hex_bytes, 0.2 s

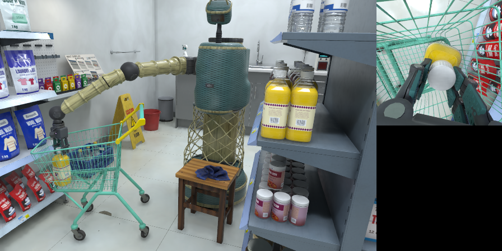R -741 630 1480, -1 100 0, -93 -1 37, 40. Base. Camera 1195, 1 29 96, 100 -2 0

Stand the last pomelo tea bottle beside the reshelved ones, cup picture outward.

8057FB801800800800BAD800800800
